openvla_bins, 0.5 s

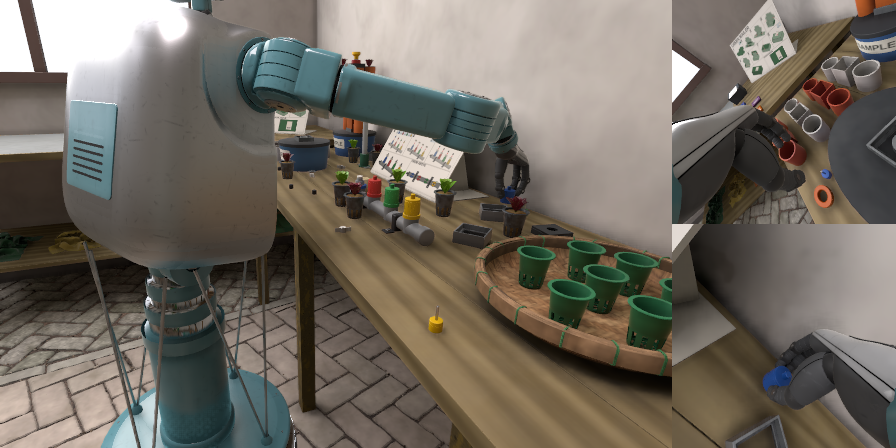R 443 -81 1025, -1 94 34, 90 -14 41, 25, tips 16 28 124, 24 68 125, 6 68 125. L -253 -380 1503, -1 94 34, 26 33 -91, 48, tips 15 -15 124, 24 -78 125, 6 -79 125. Base. Camera 1078, 1 -94 -34

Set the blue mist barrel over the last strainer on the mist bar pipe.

75 85 80 128 68 105 28 128 128 128 128 128 128 128 128 128 128 128 128 128 128 128 127 128 128 128 128 128 128 128 128 128 128 128 128
